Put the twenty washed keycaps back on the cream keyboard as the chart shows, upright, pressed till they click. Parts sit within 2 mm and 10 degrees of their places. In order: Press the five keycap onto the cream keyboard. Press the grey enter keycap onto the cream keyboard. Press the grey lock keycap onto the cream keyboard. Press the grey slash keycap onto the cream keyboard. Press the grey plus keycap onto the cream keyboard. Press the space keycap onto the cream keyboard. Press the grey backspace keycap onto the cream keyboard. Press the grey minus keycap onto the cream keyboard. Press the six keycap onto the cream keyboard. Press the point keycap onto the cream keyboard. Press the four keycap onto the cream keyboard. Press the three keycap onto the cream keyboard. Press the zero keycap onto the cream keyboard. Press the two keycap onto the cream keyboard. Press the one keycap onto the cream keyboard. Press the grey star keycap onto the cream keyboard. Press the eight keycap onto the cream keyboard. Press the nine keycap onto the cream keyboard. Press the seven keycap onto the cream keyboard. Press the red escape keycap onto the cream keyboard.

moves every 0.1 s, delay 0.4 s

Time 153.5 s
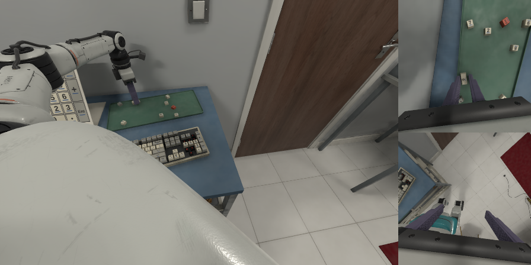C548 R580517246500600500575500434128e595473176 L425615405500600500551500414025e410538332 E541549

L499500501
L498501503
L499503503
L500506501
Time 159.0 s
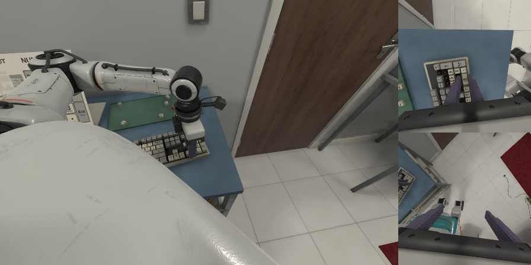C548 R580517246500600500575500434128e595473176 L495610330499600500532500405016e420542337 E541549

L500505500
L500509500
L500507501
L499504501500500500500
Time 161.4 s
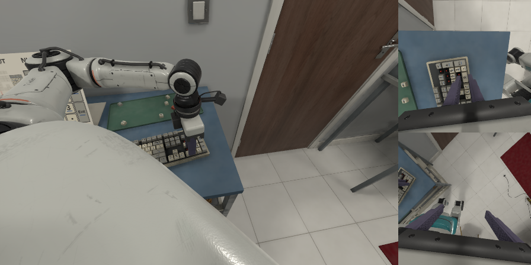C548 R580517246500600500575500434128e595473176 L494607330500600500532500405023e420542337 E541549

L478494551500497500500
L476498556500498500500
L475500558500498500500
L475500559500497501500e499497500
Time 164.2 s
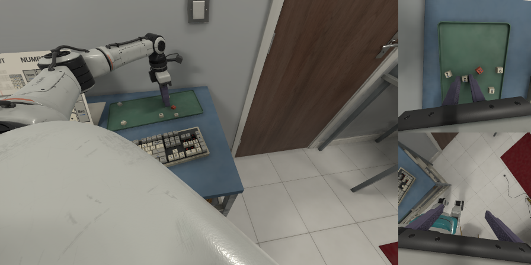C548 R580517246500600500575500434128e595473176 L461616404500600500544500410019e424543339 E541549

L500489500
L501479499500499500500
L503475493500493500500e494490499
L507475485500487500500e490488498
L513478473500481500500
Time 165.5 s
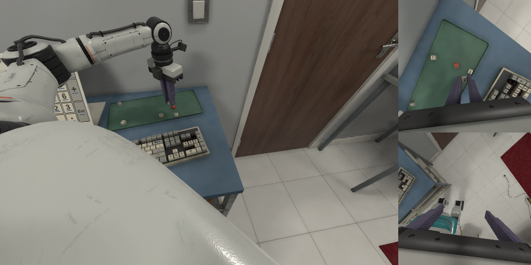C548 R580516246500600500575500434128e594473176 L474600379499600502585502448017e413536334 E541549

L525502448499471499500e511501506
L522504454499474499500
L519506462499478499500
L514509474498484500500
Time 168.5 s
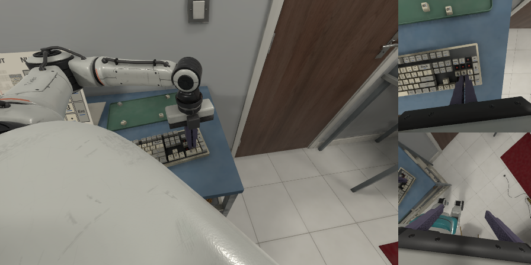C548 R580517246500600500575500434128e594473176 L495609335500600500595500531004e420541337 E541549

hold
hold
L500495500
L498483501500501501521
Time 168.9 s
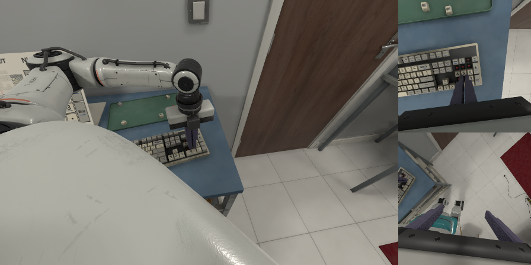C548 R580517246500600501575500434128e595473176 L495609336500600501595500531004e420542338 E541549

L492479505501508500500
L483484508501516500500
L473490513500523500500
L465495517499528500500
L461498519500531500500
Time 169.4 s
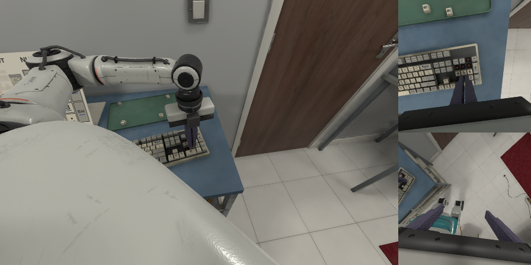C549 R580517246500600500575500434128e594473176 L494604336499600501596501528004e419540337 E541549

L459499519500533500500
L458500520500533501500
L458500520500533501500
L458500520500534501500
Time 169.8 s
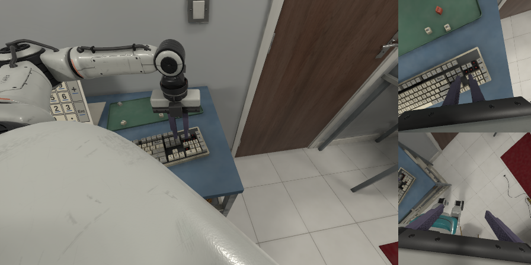C549 R580517246500600500575500434128e594473176 L481601342500600501600500492025e405535329 E541549

L458500520500534500500
L458500520500534500500
L458500520501534501500e487493481
L459501519501534501500e489496483
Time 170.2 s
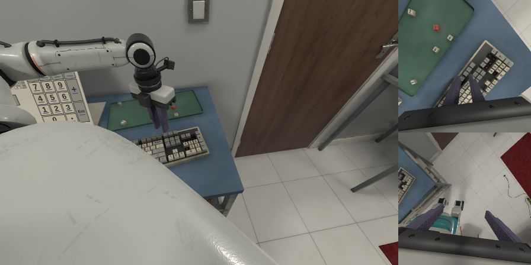C548 R580517246500600500575500434128e595473176 L463601350500600501583500445025e394529317 E541549

L459501519500534500500e492497487
L458504520500534500500e493497488
L460509520501533501500
L466513516501529501500
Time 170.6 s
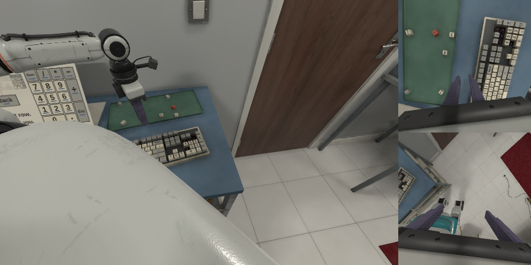C548 R580516246500600500575500434128e595473176 L444601359501600500545500411025e388525309 E541549

L474515512501525501500
L484515508501519501500
L492513504501512500500
L497507502500506500500
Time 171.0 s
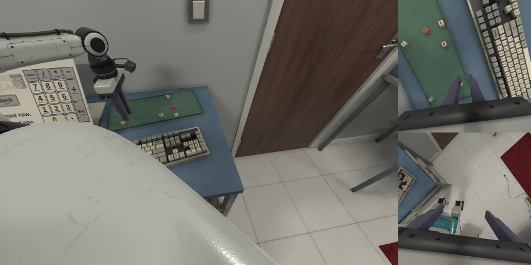C548 R580516246500600500575500434128e595473176 L427603367501600500497500400025e386524305 E541549

hold
hold
hold
hold
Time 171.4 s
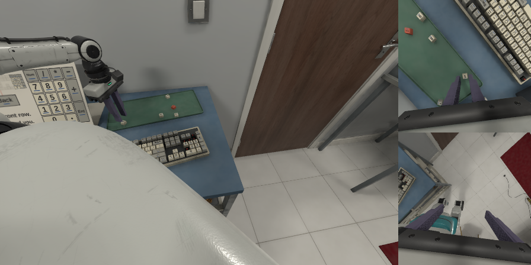C549 R580516246500600500575500434128e594473176 L420609370501600500473500404025e386524306 E541549

L500509499501500501500
L500517499
L500516500
L500510500
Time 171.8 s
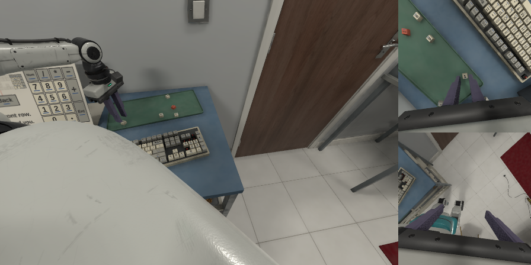C548 R580516246500600500575500434128e594473176 L420609370501600500472500404025e386524306 E541549

L500505500
L500503500500500500484
hold
hold
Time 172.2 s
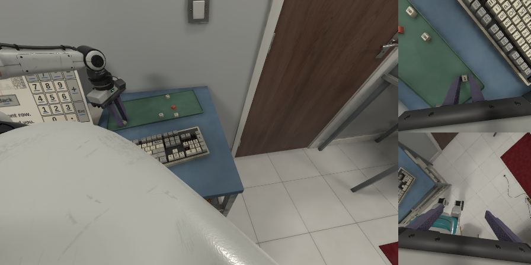C549 R580516246500600500575500434128e594473176 L420615370500600501472501404025e387525307 E541549

hold
hold
hold
L500498500
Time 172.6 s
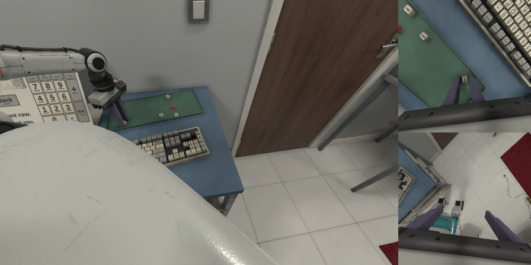C548 R580516246500600500575500434128e594473176 L420616370500600500472500404022e387525307 E541549

L500489500
L500480499500499500500
L504477497500492500500
L510479495500484500500
L520481490499477500500
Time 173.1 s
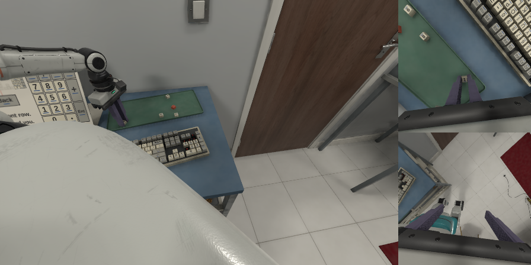C548 R580516246500600500575500434128e594473176 L420615370500600501472500404017e387524307 E541549

L529483485499472500500
L535487481500469500500e501505503
L538492479500467500500
L539496479499466500500
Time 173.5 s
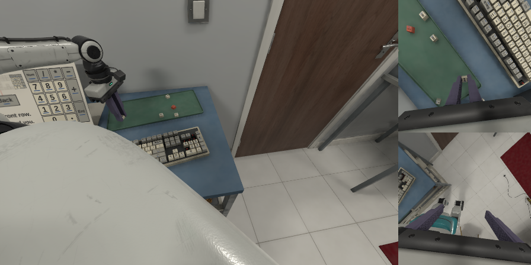C548 R580516246500600500575500434128e595473176 L424606369500600501489501401017e386523305 E541549

L540499479499466499500
L541500479499466499500
L540500479499466499500
L540500479499466499500
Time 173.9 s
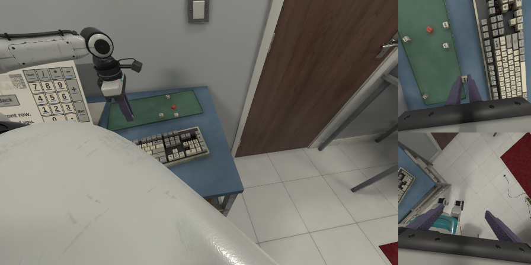C548 R580516246500600500575500434128e594473176 L439601360499600501536502407017e387525308 E541549

L540500478500466500500
L540501478500466500500
L540501479500466499500
L540501479499466499500
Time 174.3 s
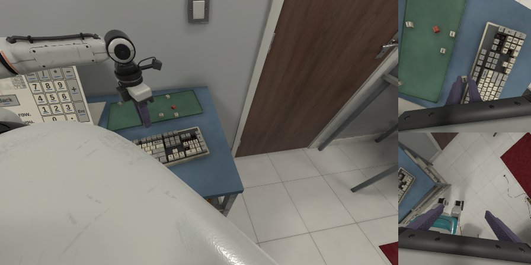C548 R580516246500600500575500434128e594473176 L457600351499600500577501436017e393528316 E541549

L539502479499466499500
L535504482500470500500e528510521
L528506485500475500500e525508516
L519508490500482499500e518504510
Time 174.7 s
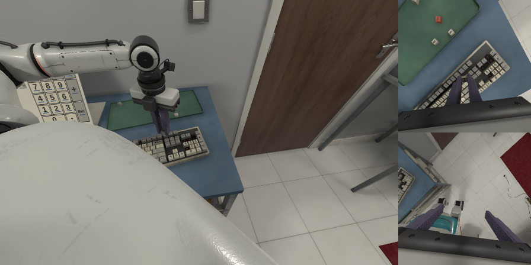C548 R580516246500600500575500434128e594473176 L475601342499600500598501483017e404534327 E541549

L511508494500488499500e510504505
L505504497500494499500
hold
L500501500
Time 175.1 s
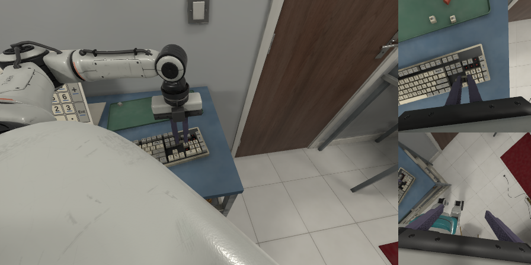C548 R580517246500600500575500434128e595474176 L489603334499600499597501524017e415539335 E541549

hold
hold
L500504500
L500509500
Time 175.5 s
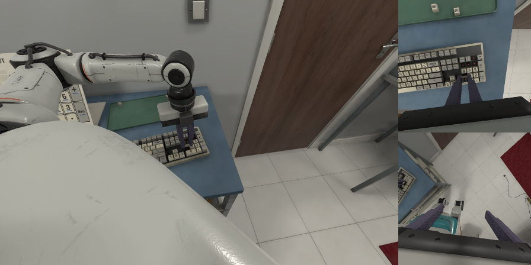C548 R580517246500600500575500434128e595473176 L491605333500600500595500532017e416539335 E541549

L500510500
L500508500
L500505500
L500503500500500500510
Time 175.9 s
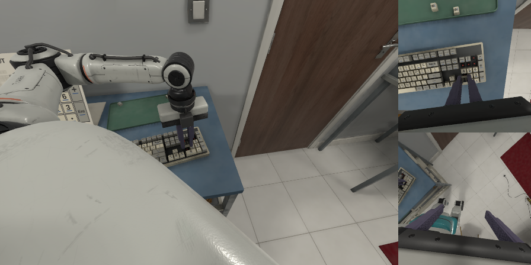C548 R580517246500600500575500434128e595473176 L491607333500600499595500532017e416540335 E541549

L500502500500500500506
hold
hold
hold
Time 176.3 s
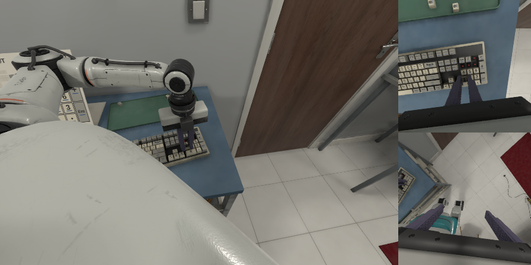C548 R580517246500600500575500434128e595473176 L491609333500600499595500532017e416540335 E541549

hold
hold
L500499501
L500498501500500500484
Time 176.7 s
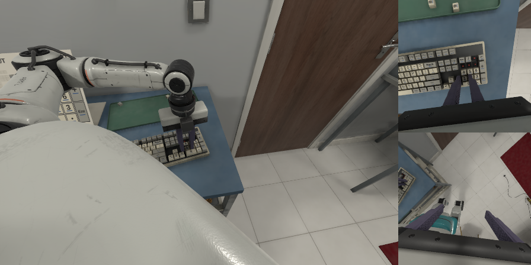C548 R580517246500600500575500434128e595473176 L491609333500600500595500532023e416540335 E541549

L500498501
hold
hold
hold
L500505500
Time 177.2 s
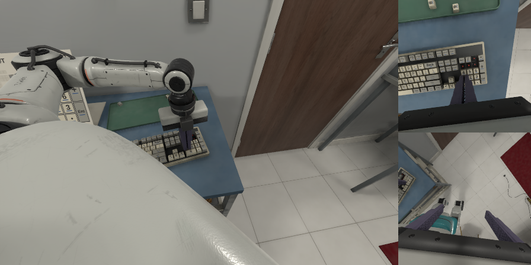C548 R580517246500600500575500434128e595473176 L491609333500600500595500532004e416540335 E541549

L500509500
L500509500
hold
hold
L500495500
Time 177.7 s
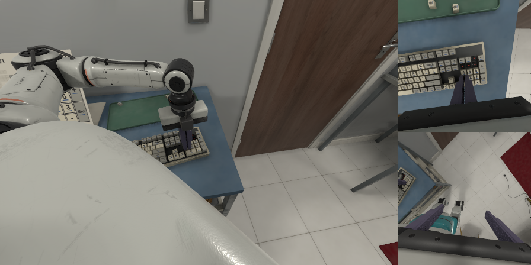C548 R580517246500600500575500434128e595473176 L491609334500600500595500532004e416540335 E541549

L498482502500499501520
L491478508501497500500
L481484515501496500500
L469491524501494501500
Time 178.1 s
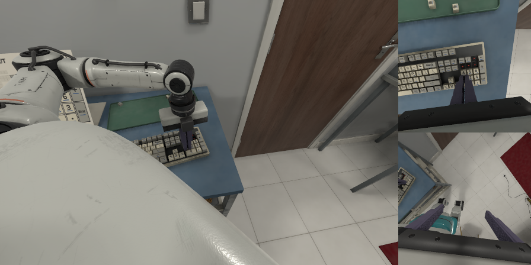C548 R580517246500600501575500434128e595474176 L491609334500600500595500532004e416540336 E541549

L461495532501492501500
L457498536501491501500
L454500537502491501500
L453500538502491501500
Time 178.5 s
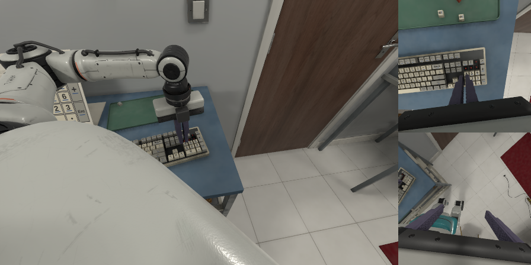C548 R580517246500600500575500434128e595473176 L485602339500600501593500536024e409536331 E541549

L453500538502491501500
L454500538502491501500
L454500538502491502500
L454500538502491502500
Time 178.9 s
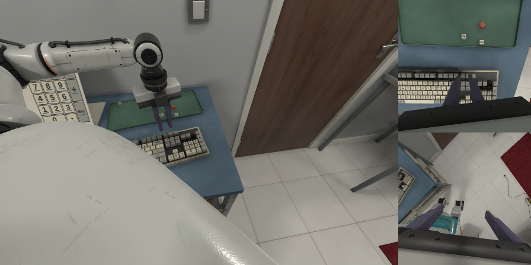C548 R580517246500600500575500434128e595473176 L465601354498600503587500549024e397531321 E541549

L454500538502490501500
L453500538502490502500
L453500538502491502500
L454502538502491502500
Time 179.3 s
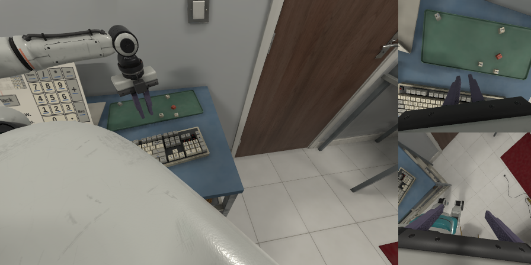C548 R580517246500600500575500434128e595473176 L445601371496600504580501560024e393528316 E541549

L456506536502491502500
L462511531502492502500
L470515526502493502500
L481517517502495502500
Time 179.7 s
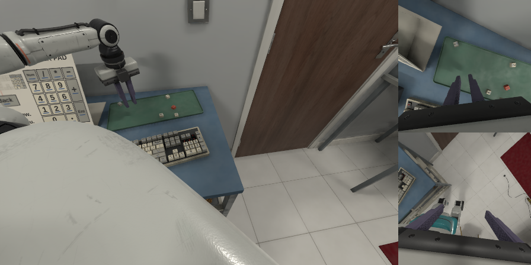C548 R580517246500600501575500434128e595473176 L424601387494600505570501571024e394529318 E541549

L491515509502497501500
L498509504
L500503501
L501501500500500501500
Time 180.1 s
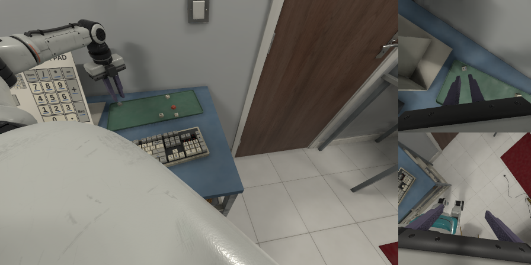C548 R580517246500600501575500434128e595473176 L408606400491599506561501579024e399532323 E541549

L500500500
hold
L500501500
L500508501
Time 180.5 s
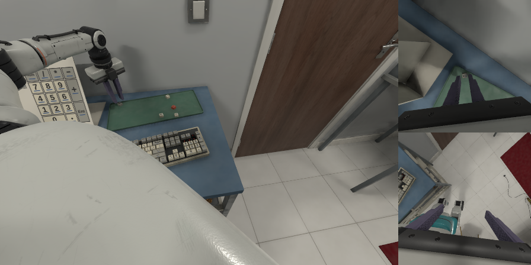C548 R580517246500600500575500434128e595473176 L406609401491599507560500580024e399533323 E541549

L500514501
L501512501501501499500
L500506500
L497502496500500500500
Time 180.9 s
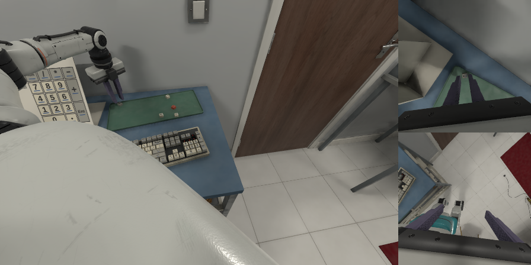C548 R580517246500600500575500434128e595473176 L406610401490599507560500580024e399533324 E541549

L496501493
L494500493
L494500493
L497500496
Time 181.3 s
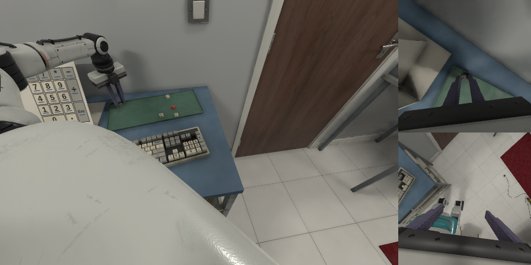C548 R580517246500600500575500434128e595473176 L406614401491599508561499580024e399533323 E541549

hold
L501500501
L502500502
L502503502
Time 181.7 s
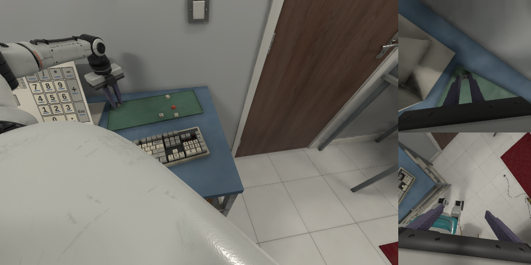C548 R580517246500600500575500434128e595473176 L404614398491599507560500580024e397531321 E541549

L501506501
L500505500
L500502500
hold
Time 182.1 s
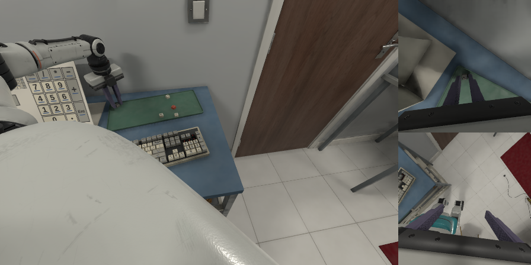C548 R580517246500600500575500434128e595473176 L405614399491599507560500580024e397532322 E541549

L500500500500500500485
hold
hold
hold
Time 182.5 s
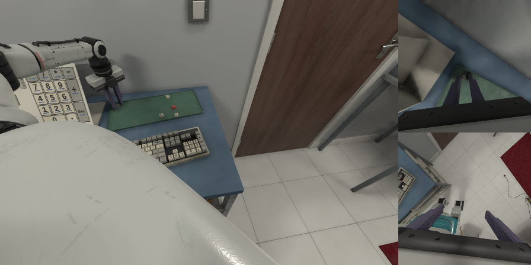C548 R580517246500600500575500434128e595473176 L405616399491599507560500580024e398532322 E541549

hold
hold
hold
hold
L500490500
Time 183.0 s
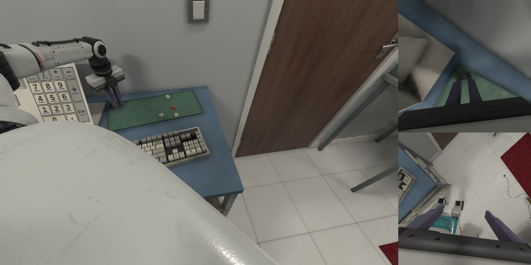C548 R580517246500600500575500434128e594473176 L405616399491599507560500580017e398532322 E541549

L501480499500501500500
L506475496500508500500
L514476492500516500500
L527479486500523500500
L538483479499528500500
L545490475499531500500
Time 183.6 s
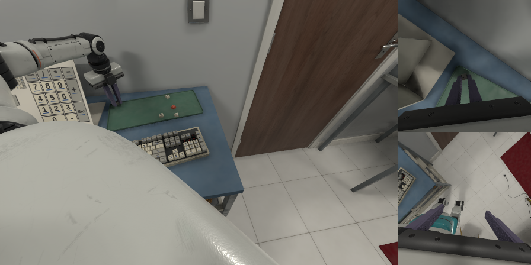C549 R580517246500600500575500434128e595473176 L405610398491599508562500578017e396530320 E541549

L549496472499532500500
L550499472499533499500
L550500472499534499500
L551501472499534499500
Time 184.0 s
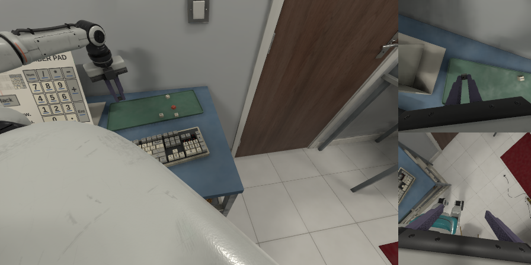C548 R580517246500600500575500434128e595473176 L418601392494599511586500550017e392526315 E541549

L551501472499533500500
L550500472499533500500
L550500472500533499500
L550500472500533499500
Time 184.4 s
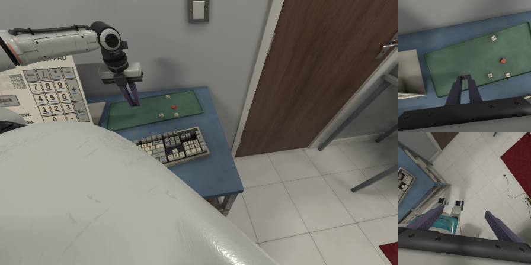C548 R580517246500600500575500434128e595473176 L440601379500599512600500501017e392526315 E541549

L550500472499534500500
L550501472499534500500
L549501473500532499500
L543503476500528499500e527514520
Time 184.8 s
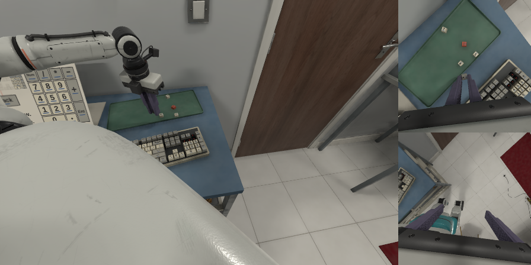C548 R580517246500600500575500434128e595473176 L463601367506599511588500452017e396530320 E541549

L536506480500524500500e524510517
L525508486500518500500
L515508492500512500500
L507505496499506499500
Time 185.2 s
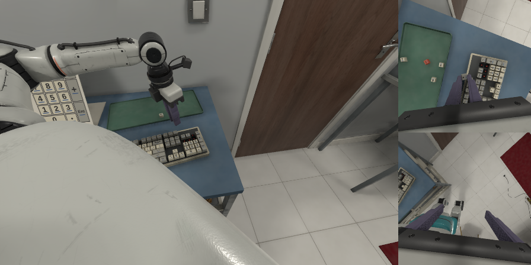C548 R580517246500600500575500434128e594473176 L484601355510599507554500416017e407537330 E541549

L502502499
hold
hold
L499507500
